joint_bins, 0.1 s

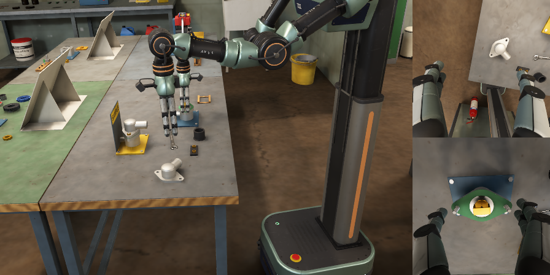R joints 23 9 69 9 -91 -84, 539 -311 82, 0 0 -100, 16 99 0, 125, tips 0 -72 145, 12 70 146, -12 70 147. L joints 52 0 53 0 -104 90, 657 238 258, 0 0 -100, 0 -100 0, 126, tips 0 75 145, 12 -74 147, -12 -74 147. Torso joints 851. Base. Camera 722 1301 745, -15 -87 -46, -98 18 -4

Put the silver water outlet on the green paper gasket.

135 128 125 127 124 128 253 128 128 128 128 128 128 128 128 128 128 128 127 128 128 128 255 128 128 128 128 128 128 128 128 128 128 128 128 128
